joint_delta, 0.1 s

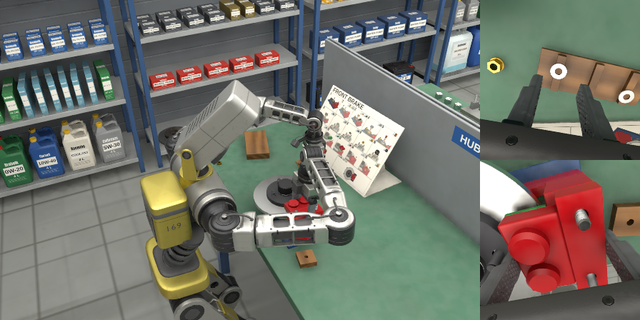R joints 93 29 -85 107 102 -97 -100, 370 -73 119, -13 -1 -99, -1 -100 1, 90. L joints 102 26 -112 67 -73 79 27, 559 179 72, 0 0 -100, 18 98 0, 40. Torso joints 377. Base. Camera -223 -1075 1149, 29 76 -58, 92 -39 -5

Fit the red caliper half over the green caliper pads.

R499500499500499501499510 B500500500
